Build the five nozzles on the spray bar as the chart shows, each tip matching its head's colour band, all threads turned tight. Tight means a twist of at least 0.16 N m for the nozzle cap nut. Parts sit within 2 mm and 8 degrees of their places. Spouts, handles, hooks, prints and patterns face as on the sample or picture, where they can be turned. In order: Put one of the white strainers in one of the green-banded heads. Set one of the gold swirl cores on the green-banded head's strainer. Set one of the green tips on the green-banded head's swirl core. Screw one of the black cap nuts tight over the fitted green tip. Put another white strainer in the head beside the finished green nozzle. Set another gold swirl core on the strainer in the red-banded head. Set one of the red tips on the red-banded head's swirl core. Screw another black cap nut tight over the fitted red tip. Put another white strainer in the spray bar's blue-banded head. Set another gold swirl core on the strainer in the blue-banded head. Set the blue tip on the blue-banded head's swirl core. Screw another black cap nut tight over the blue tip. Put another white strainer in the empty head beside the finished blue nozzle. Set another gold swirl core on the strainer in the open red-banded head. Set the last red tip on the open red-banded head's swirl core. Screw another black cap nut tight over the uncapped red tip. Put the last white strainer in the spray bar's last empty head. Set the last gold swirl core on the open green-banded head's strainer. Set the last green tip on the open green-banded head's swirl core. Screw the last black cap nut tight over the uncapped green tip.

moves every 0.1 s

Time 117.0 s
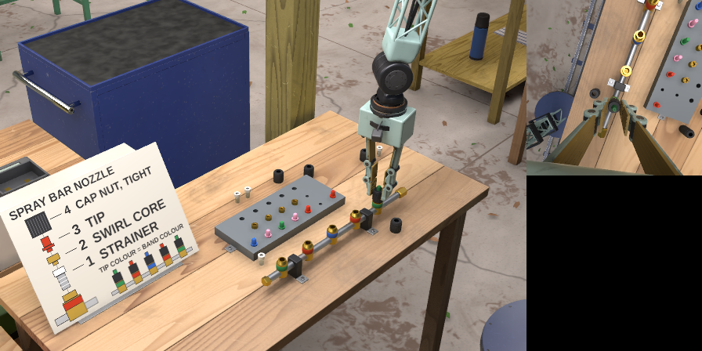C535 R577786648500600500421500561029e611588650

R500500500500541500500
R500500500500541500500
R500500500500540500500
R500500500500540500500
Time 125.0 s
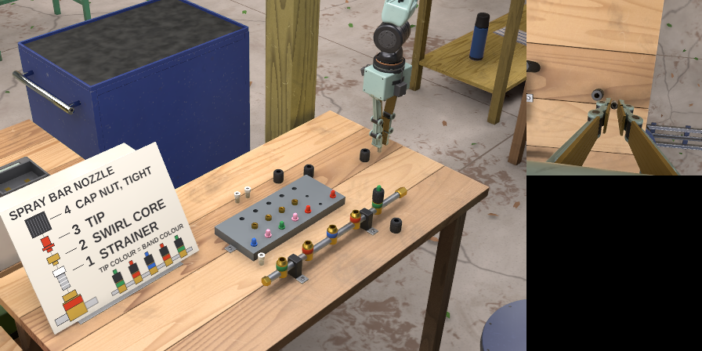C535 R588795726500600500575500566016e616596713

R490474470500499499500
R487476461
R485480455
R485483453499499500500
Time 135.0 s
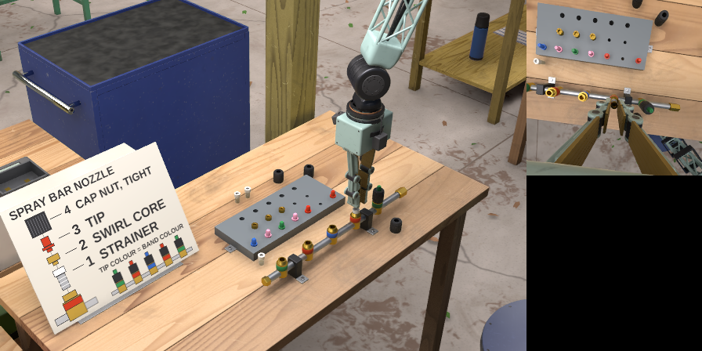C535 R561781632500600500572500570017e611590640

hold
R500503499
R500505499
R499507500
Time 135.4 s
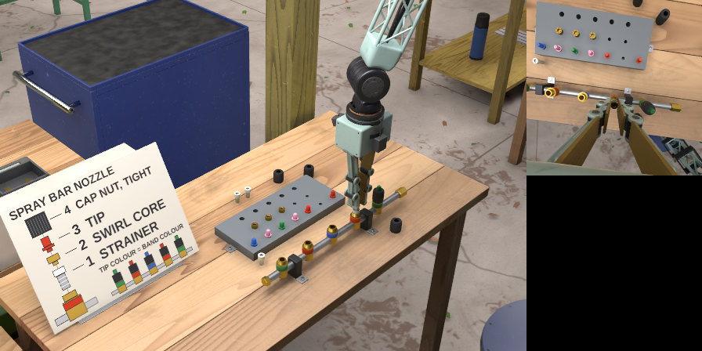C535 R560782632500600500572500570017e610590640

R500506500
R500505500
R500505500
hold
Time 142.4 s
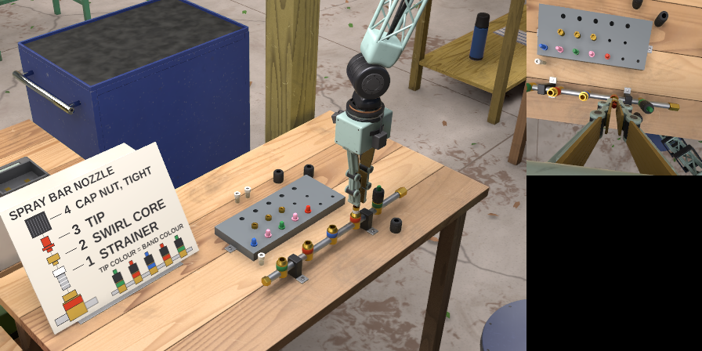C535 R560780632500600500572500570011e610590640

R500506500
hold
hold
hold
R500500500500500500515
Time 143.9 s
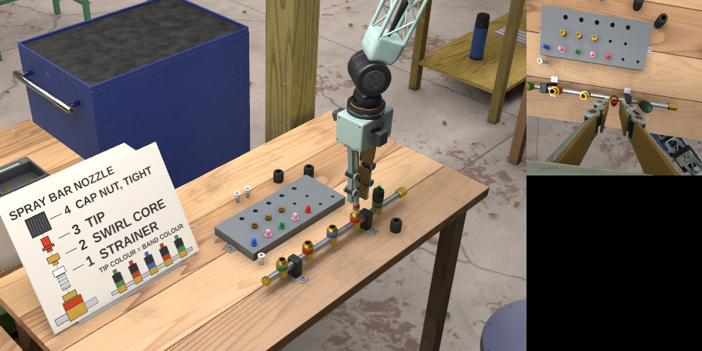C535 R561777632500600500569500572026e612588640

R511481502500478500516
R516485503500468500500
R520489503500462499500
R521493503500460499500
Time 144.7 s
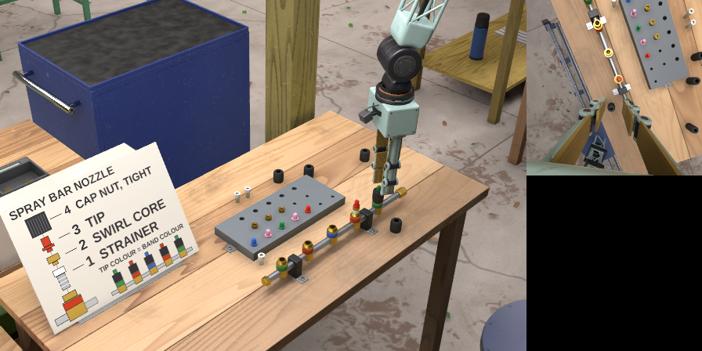C535 R578770635499600500467500594042e623577642

R521505503500460499500
R520508503500459499500
R518512503500459499500
R516515503501460499500
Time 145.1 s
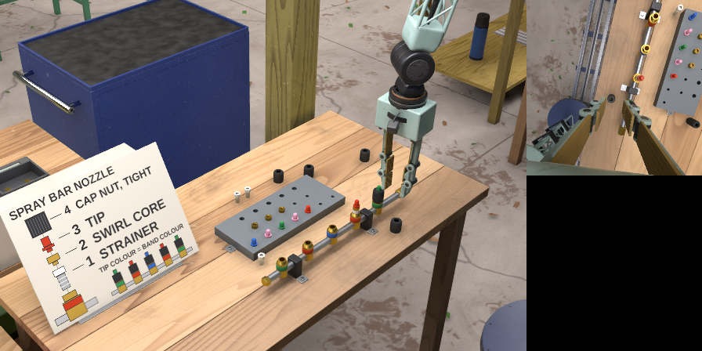C535 R586774637499600500419500558042e623577642

R511519502501462500500
R507523501500465499500
R504525501500472499500
R501524500500481500500
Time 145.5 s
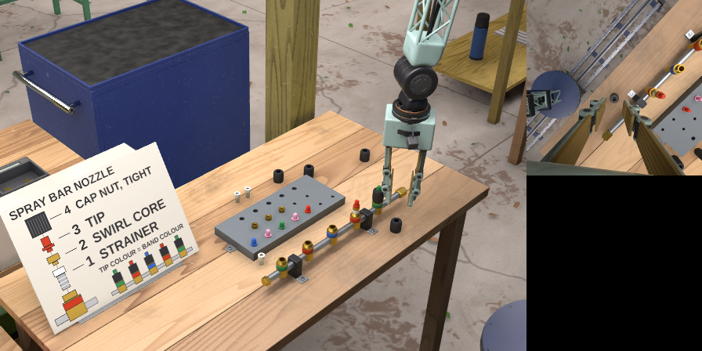C535 R589784637500600500401500515042e616584641

R500524500500491500500
R500524500
R499520500
R500514500
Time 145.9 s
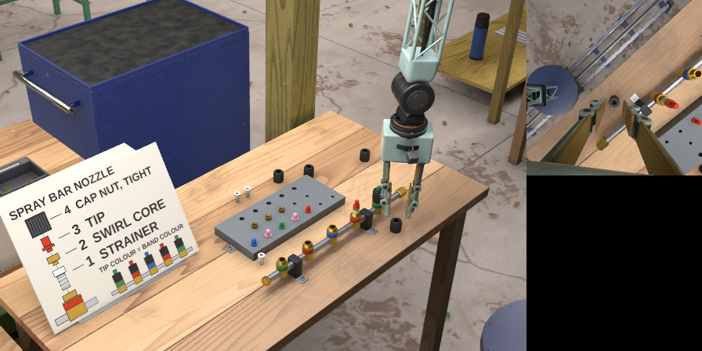C535 R588794637500600500401500510042e608592640

R500507500
hold
hold
hold
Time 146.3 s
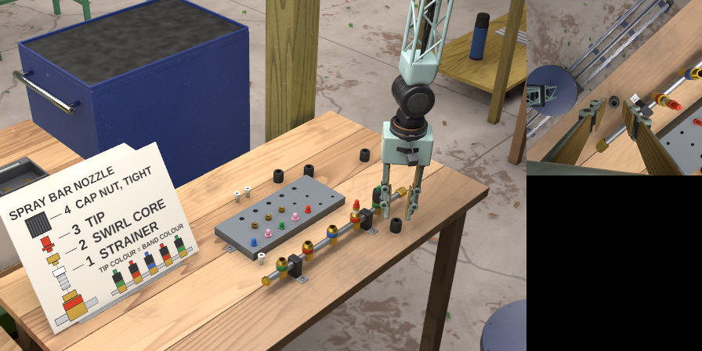C535 R588795637500600500401500510042e607594640

R500505500
R501511500
R500514500
R500513500
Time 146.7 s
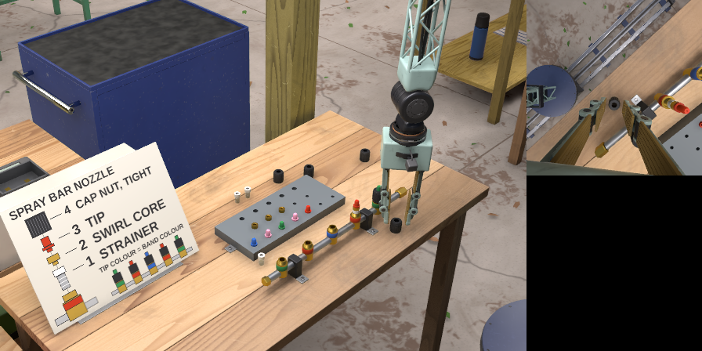C535 R588799637500600500401500510042e604597639

R500510500
R500508500
R500505500
R500504500
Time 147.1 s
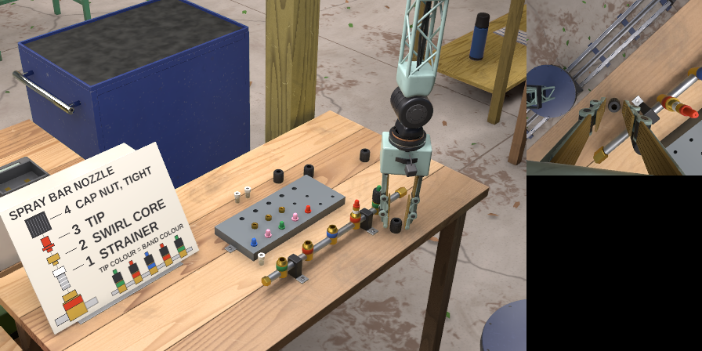C535 R588802637500600500401500510042e602600639

hold
hold
R500500500500500500478
R500500500
hold
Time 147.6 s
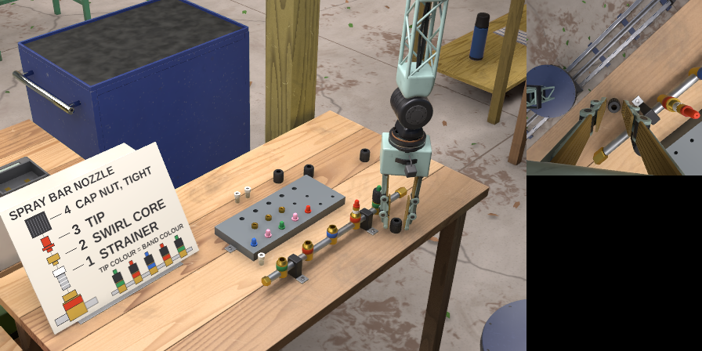C535 R588803637500600500401500510034e601601639

hold
hold
hold
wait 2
R500493500
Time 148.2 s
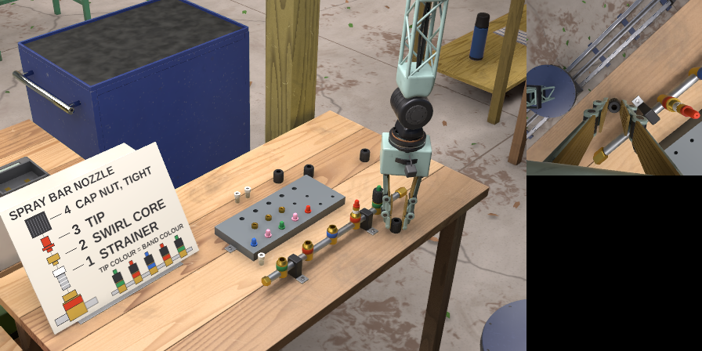C535 R588802637500600500401500510029e601601639

R500485500500498500500
R499474500500488500500
R495467499500477500500
R490462499500468500500
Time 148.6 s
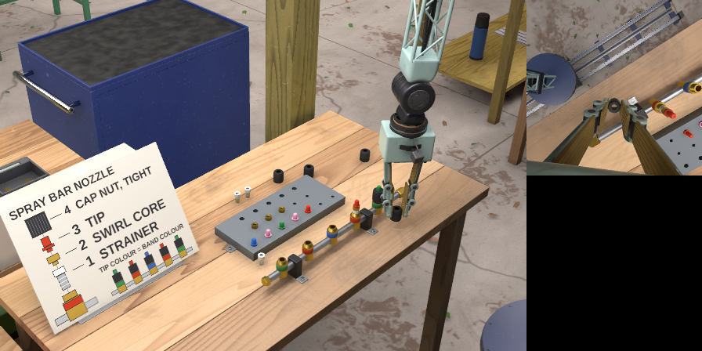C535 R587790637499600500401499487029e609592640

R486461498500462499500
R480464497500460499500
R475467496500459500500
R469472495500459500500
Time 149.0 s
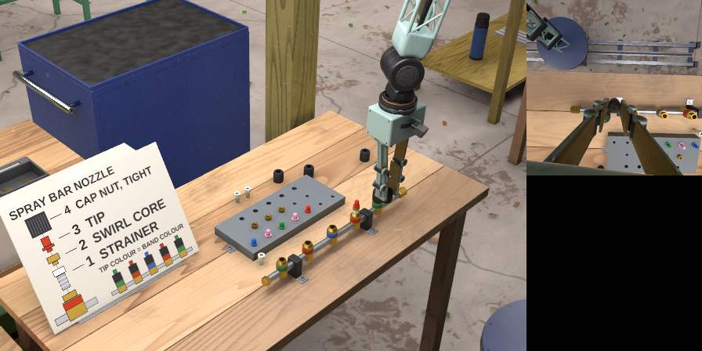C535 R578775636500600500426500433029e619581642

R465477494500459500500
R463484494500460500500
R466493495500462501500
R472501496500467501500
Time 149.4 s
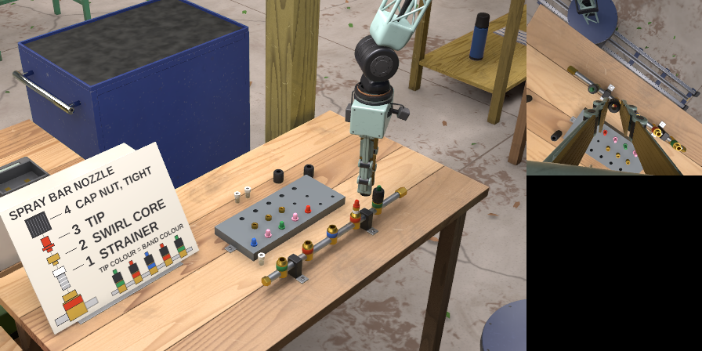C535 R564769633501600500475501403029e619581641

R483507497499476501500
R492508498499485502500
hold
R500501500500498501500
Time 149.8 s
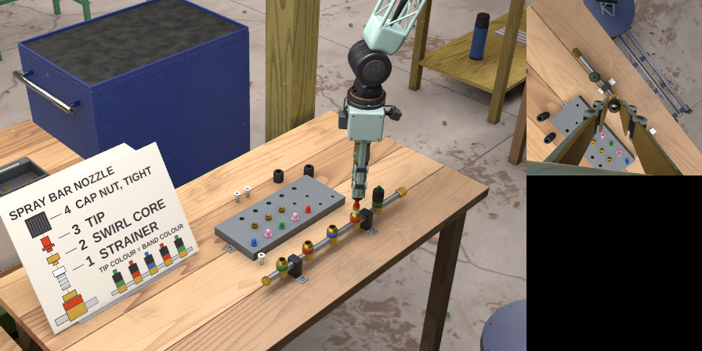C535 R561772632500600500494500400029e616584641

hold
hold
R500504500
R500509500
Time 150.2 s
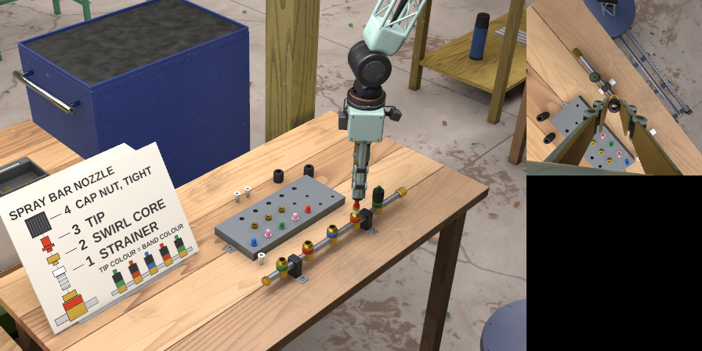C535 R561773632500600500495500400029e616584641

R499513500
R500515500
R500515500
R500514500
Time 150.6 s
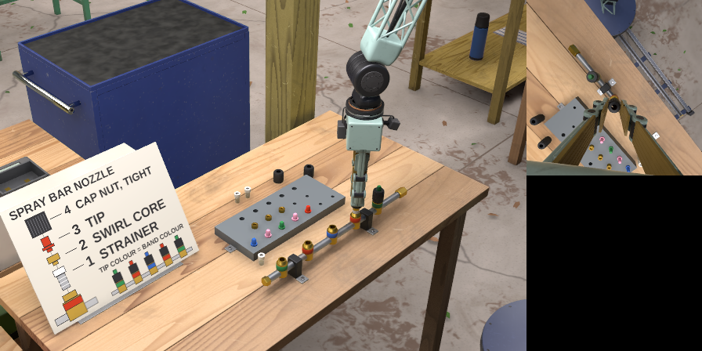C535 R560779632501600500495500400029e612588640

R500511500
R500510500
R500508500
R500506500
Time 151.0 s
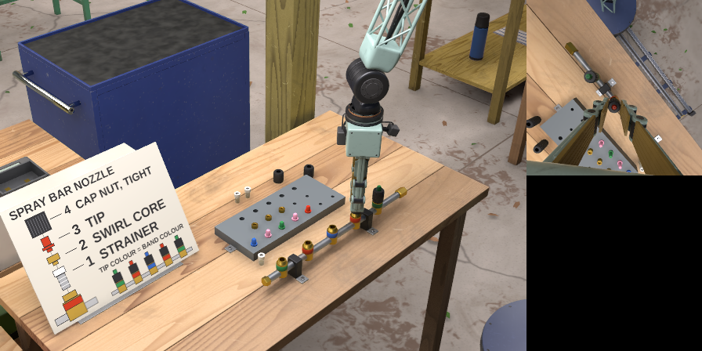C535 R560783632500600500495500400029e609591640

R500504500
R500503500
hold
hold
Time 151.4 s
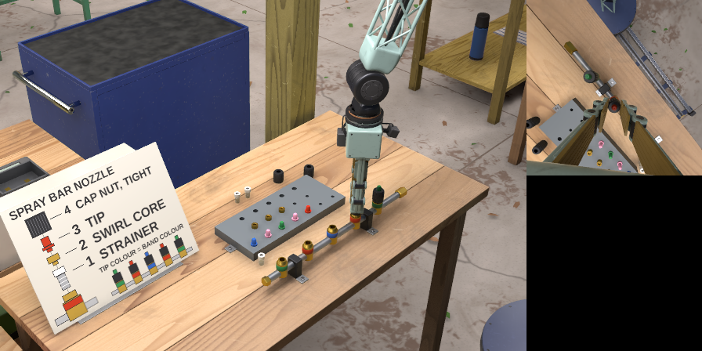C535 R560784632500600500495500400029e608592640

R500502500500516500500
R500502500500532500500
R500502500500539500500
R500502500500540500500
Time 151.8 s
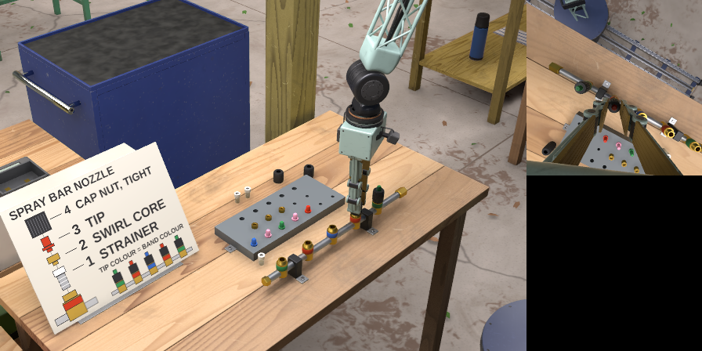C535 R560784632500600500452500412029e608592640

R500502500500541500500
R500502500500541500500
R500502500500542500500
R500502500500542500500
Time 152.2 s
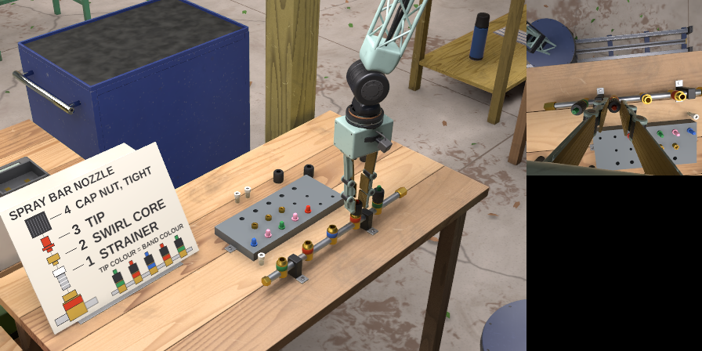C535 R560784632500600500410500456029e608592640

R500502500500541500500
R500502500500541500500
R500502500500542500500
R500502500500542500500
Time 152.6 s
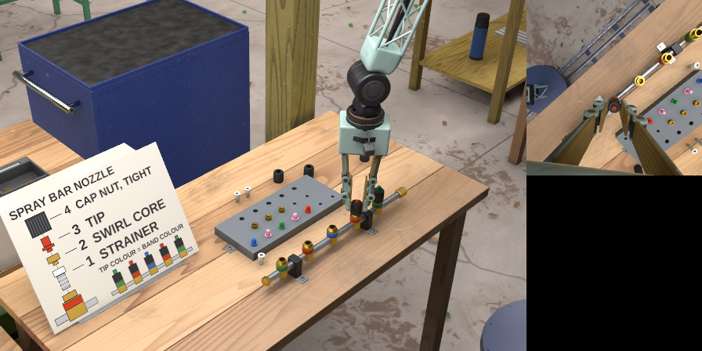C535 R560784632500600500401500516029e608592639

R500501500500541500500
R500501500500541500500
R500501500500542500500
R500501500499541500500
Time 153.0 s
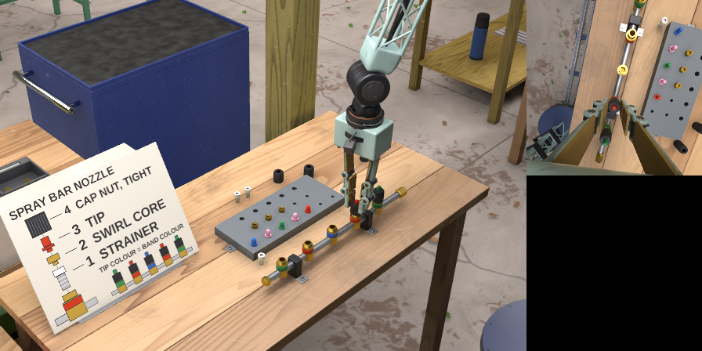C535 R560784632500600500428500570029e608592639

R500501500500541500500
R500501500500541500500
R500501500500541500500
R500501500500541500500
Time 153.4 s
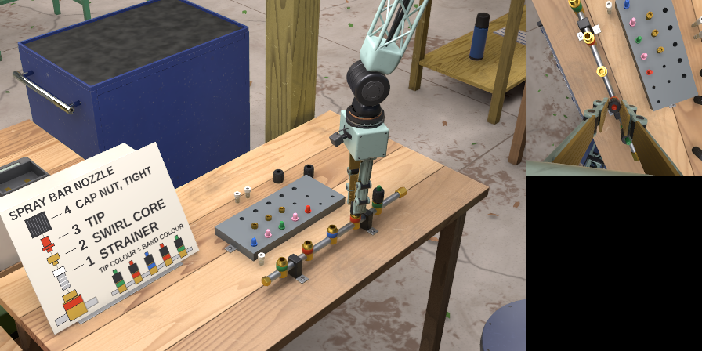C535 R560784632500600500482500598029e608592639

R500501500500541500500
R500501500500540500500
R500501500500540500500
R500501500500541500500
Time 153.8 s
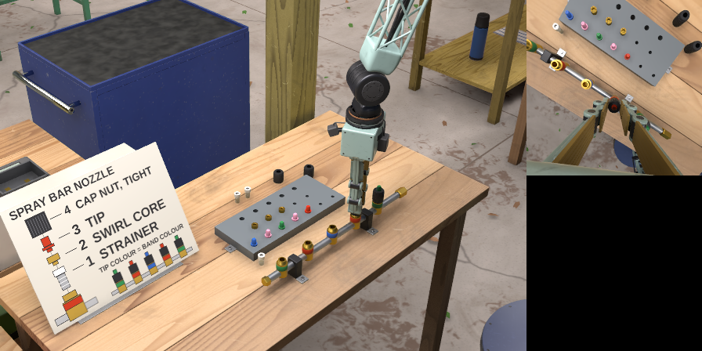C535 R560784632500600500541500591029e608592639

R500501500500541500500
R500501500500541500500
R500501500500540500500
R500501500500541500500
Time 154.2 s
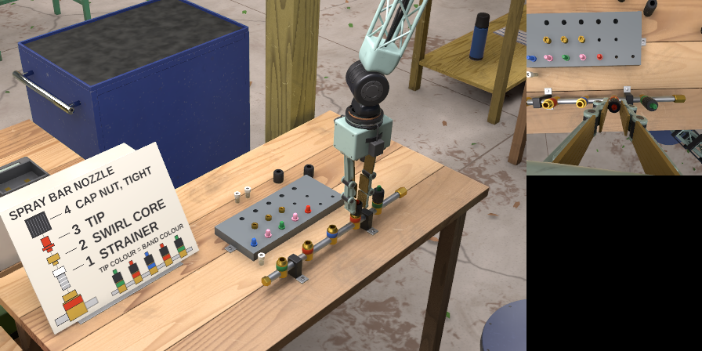C535 R560784632500600500586500551029e608592639

R500501500500540500500
R500501500500540500500
R500501500500541500500
R500501500500541500500
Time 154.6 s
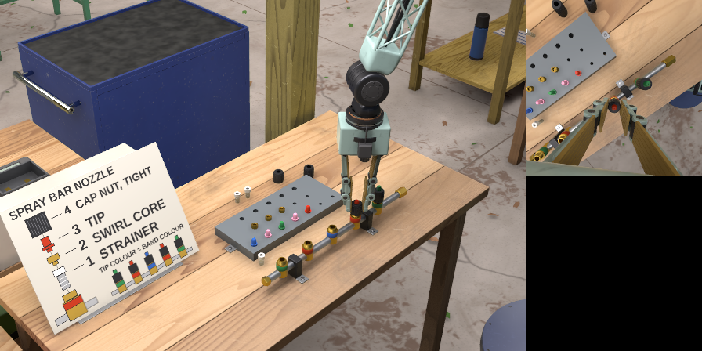C535 R560784632500600500600500492029e608592639

R500501500500541500500
R500501500500541500500
R500501500500541500500
R500501500500541500500
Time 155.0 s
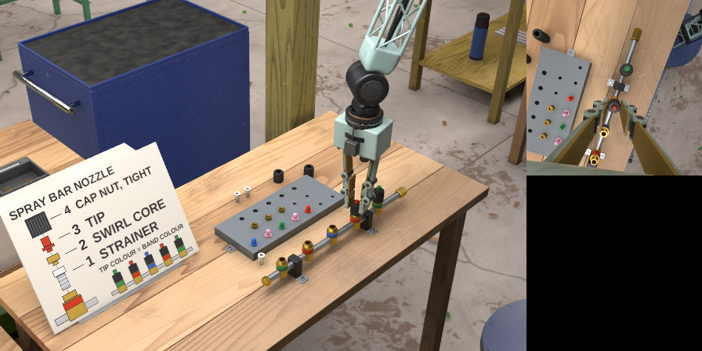C535 R560784632500600500577500436029e608592640

R500501500500540500500
R500501500500538500500
R500501500500533500500
R500501500500521500500
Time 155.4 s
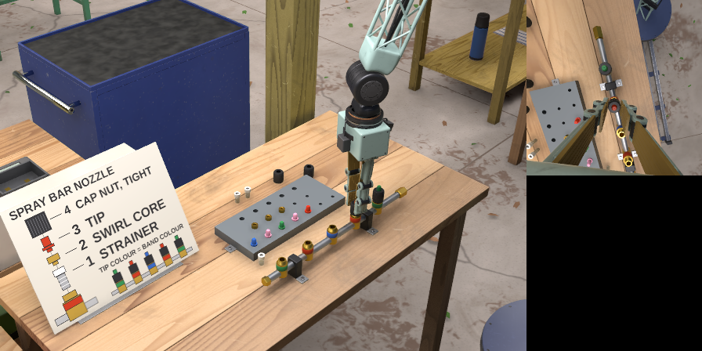C535 R560784632500600500535499406029e608592640

hold
hold
R500501500500500500510
hold
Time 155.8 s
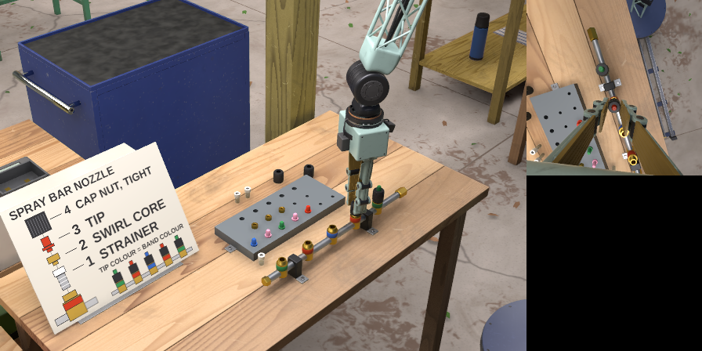C535 R560784632500600500532500405029e608592640

hold
hold
R500500500500499500500
R500500500500487500500
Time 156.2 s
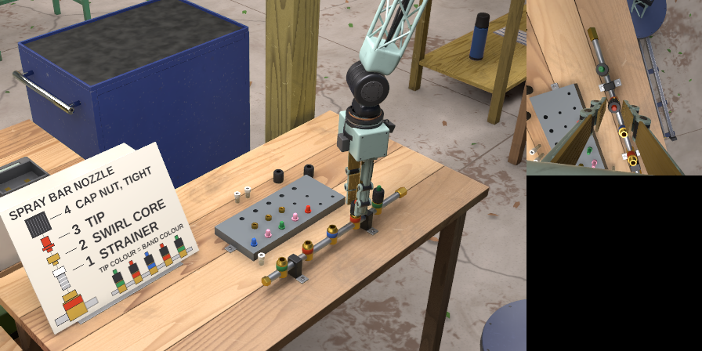C535 R560785632500600500534500406039e608592640

R500500500500472500500
R500500500500462500500
R500500500500459500500
R500500500500458500500
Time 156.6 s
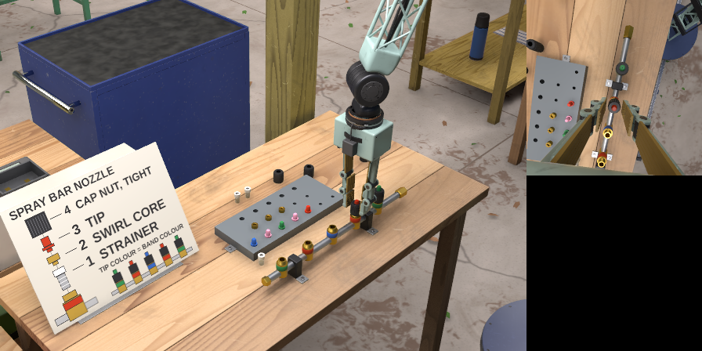C535 R560785632500600500579500439039e608592639

R500500500500459500500
R500500500500459500500
R500500500500460500500
R500500500500460500500
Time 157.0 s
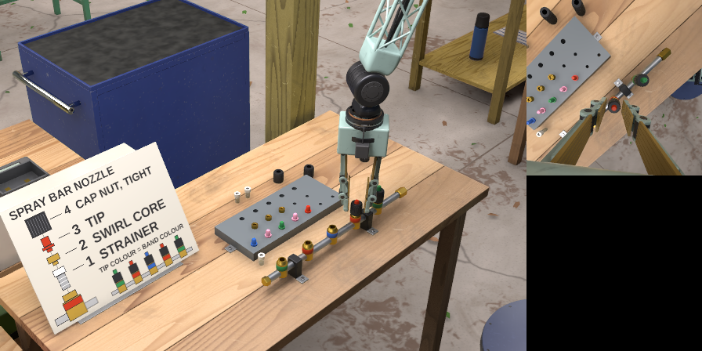C535 R560785632500600500600500495039e608592639

R500500500500460500500
R500500500500460500500
R500500500500460500500
R500500500500460500500
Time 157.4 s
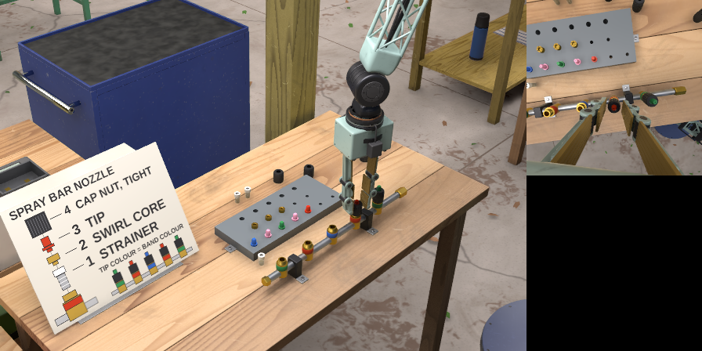C535 R560785632500600500585500553039e608592639

R500500500500460500500
R500500500500459500500
R500500500500460500500
R500500500500460500500
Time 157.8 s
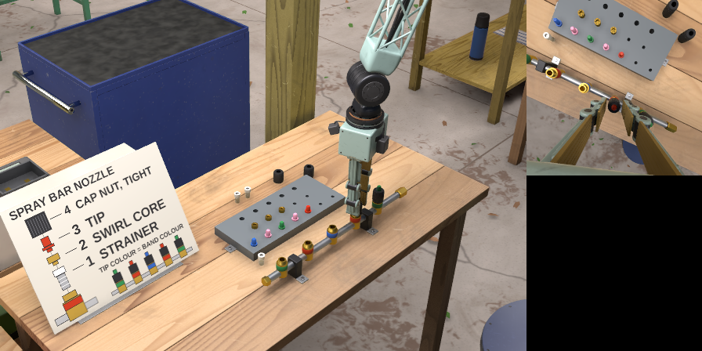C535 R560785632500600500540500592039e608592639

R500500500500460500500
R500500500500460500500
R500500500500459500500
R500500500500460500500
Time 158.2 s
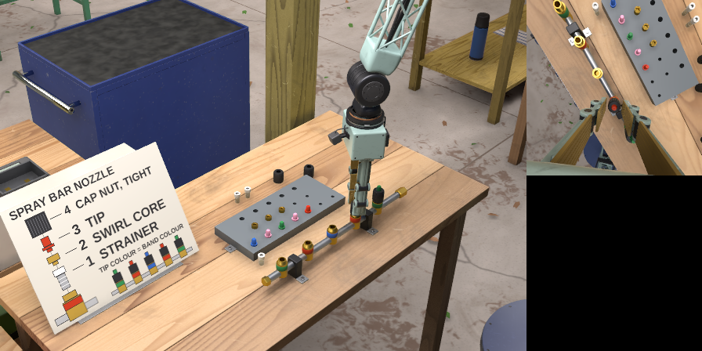C535 R561785632500600500480500598039e608592639

R500500500500460500500
R500500500500460500500
R500500500500460500500
R500500500500460500500
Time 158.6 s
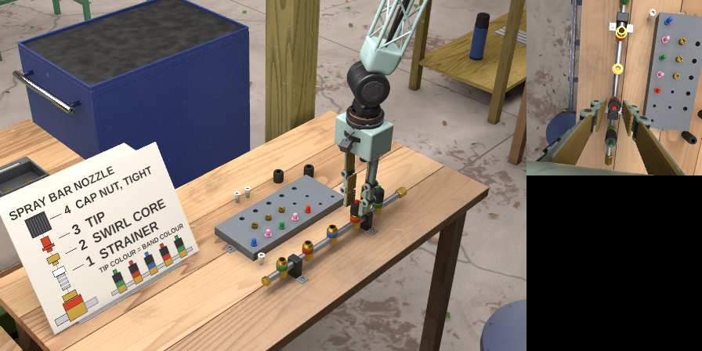C535 R561785632500600500428500570039e608592639

R500500500500460500500
R500500500500459500500
R500500500500459500500
R500500500500460500500
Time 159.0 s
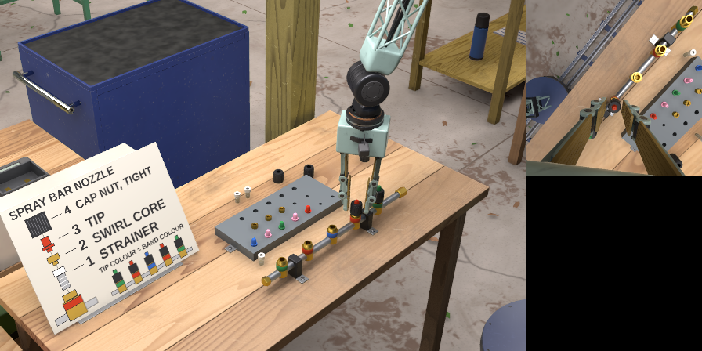C535 R561785632500600500401500515039e608592640

R500500500500462500500
R500500500500464500500
R500500500500472500481
R500500500500485500500
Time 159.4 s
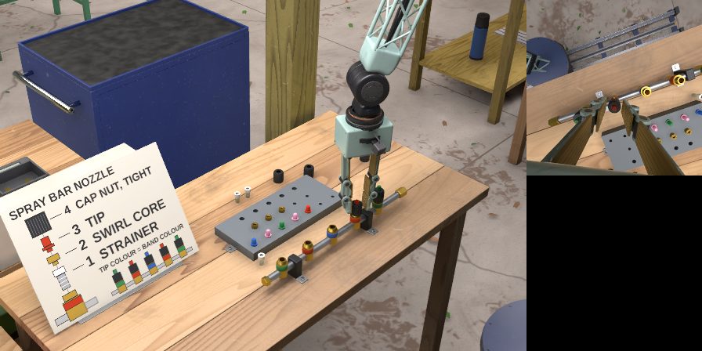C535 R560785632500600500405500469034e608592640

hold
hold
hold
R500500500
R500500500500506500500
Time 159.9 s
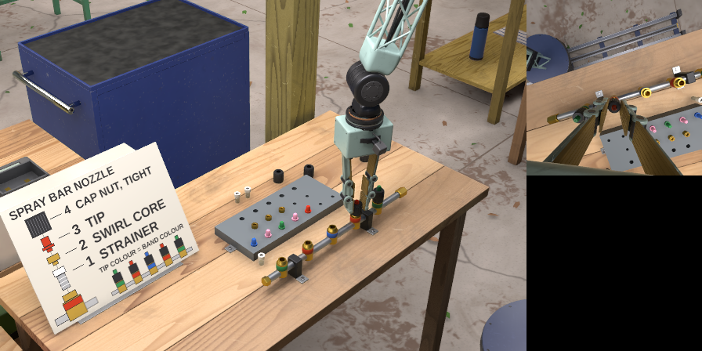C535 R560785632500600500405500468029e608592640

R500500500500521500500
R500500500500534500500
R500500500500539500500
R500500500500540500500
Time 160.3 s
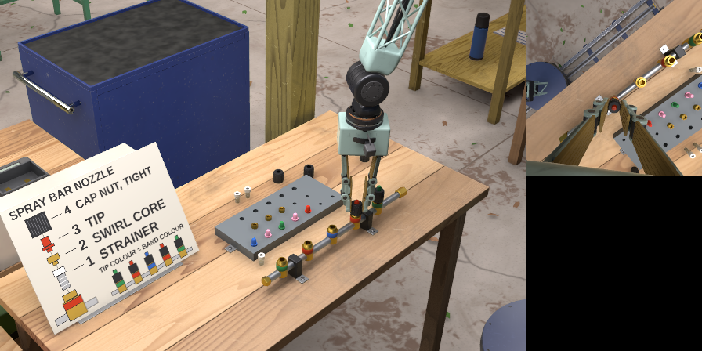C535 R560785632500600500401500510029e608592640

R500500500500540500500
R500500500500540500500
R500500500500540500500
R500500500500541500500
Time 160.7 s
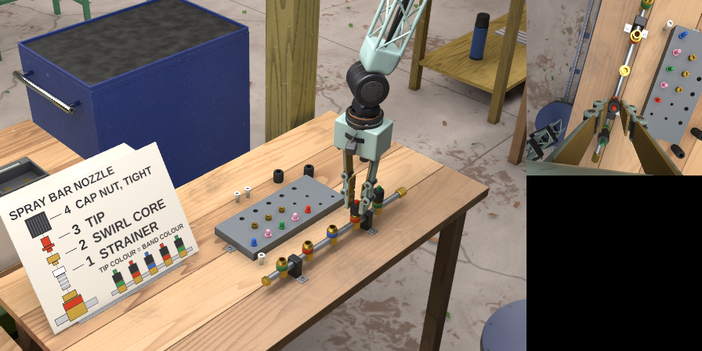C535 R560785632500600500424500565029e608592640

R500500500500541500500
R500500500500540500500
R500500500500540500500
R500500500500540500500
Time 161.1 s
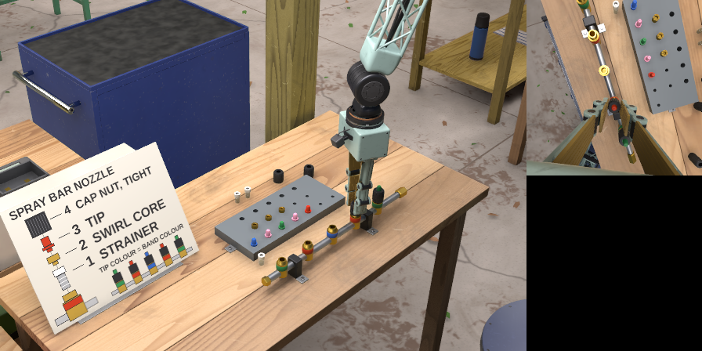C535 R560785632500600500474500597029e608592640

R500500500500541500500
R500500500500540500500
R500500500500540500500
R500500500500540500500
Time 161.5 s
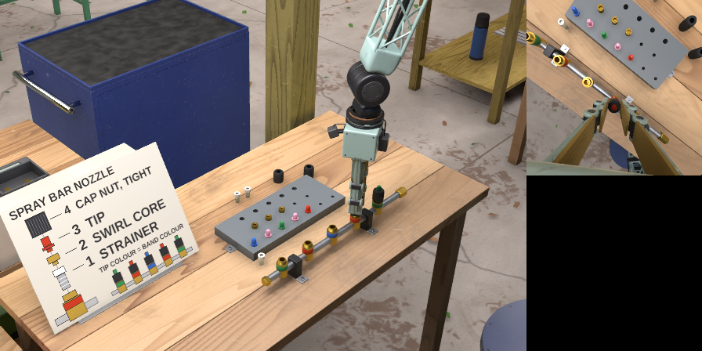C535 R560785632500600500534500594029e608592639

R500500500500541499500
R500500500500541499500
R500500500500540500500
R500500500501540500500
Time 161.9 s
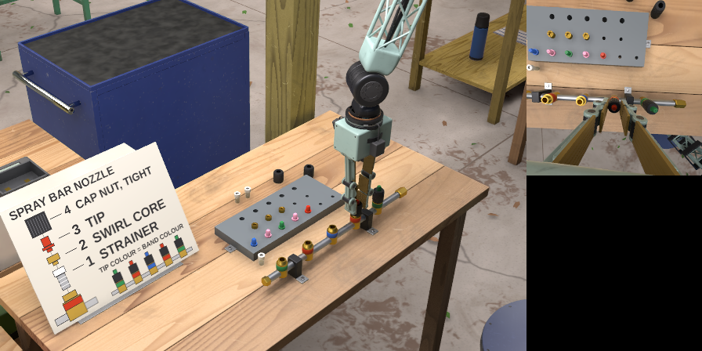C535 R560785632500600500582500557029e608593640

R500500500501540500500
R500500500500540500500
R500500500499541500500
R500500500500542500500
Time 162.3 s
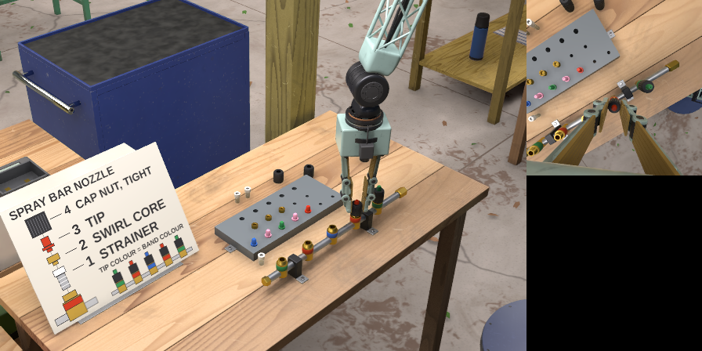C535 R560785632500600500600500501029e608593640

R500500500500542500500
R500500500500541500500
R500500500499540500500
R500500500500540500500
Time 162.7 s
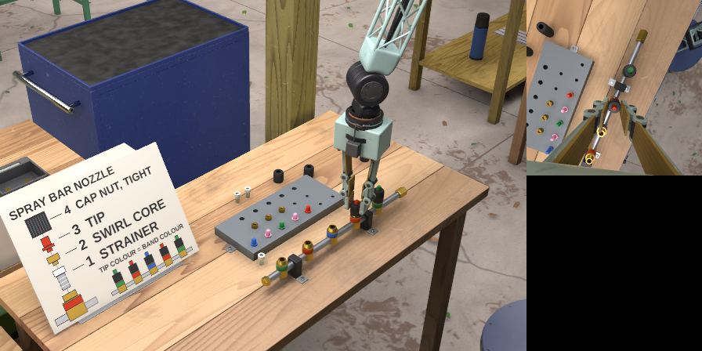C535 R560785632500600500582500443029e608593640

R500500500501540500500
R500500500500538500500
R500500500500534500500
R500500500500522500500
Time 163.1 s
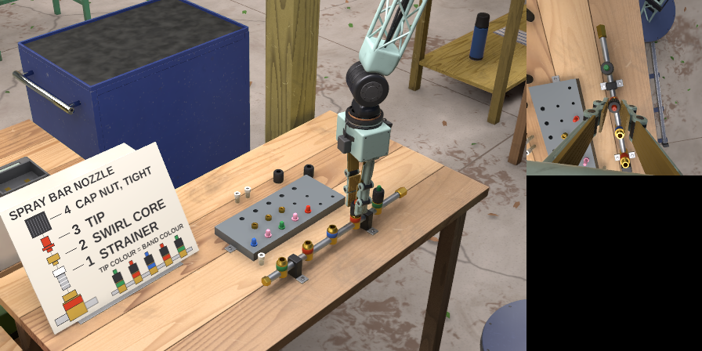C535 R560785632500600500539500408029e608593639

hold
hold
R500500500500500500510
hold
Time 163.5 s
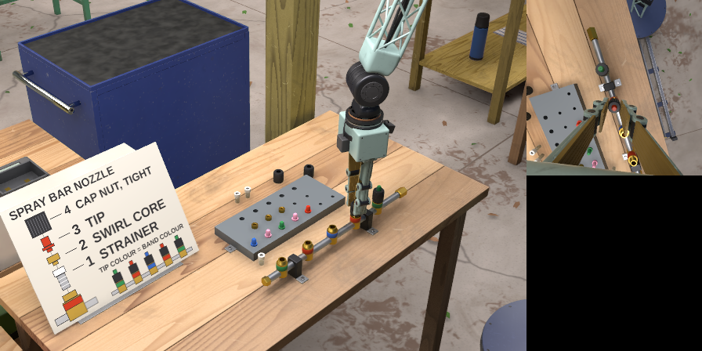C535 R560785632500600500531500405029e608593640

hold
hold
hold
hold
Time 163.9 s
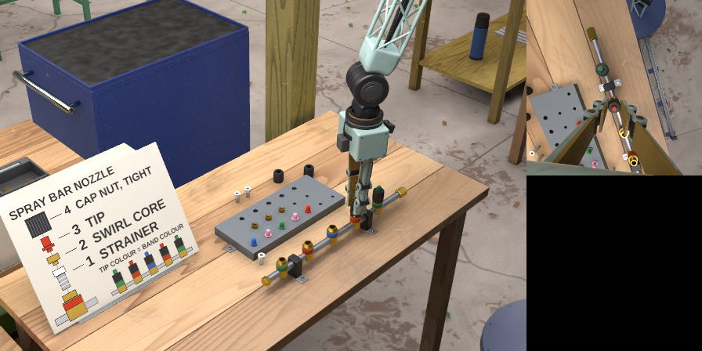C535 R560785632500600500531500405030e608593640

hold
hold
R500500500500499500500
R500500500500487500500
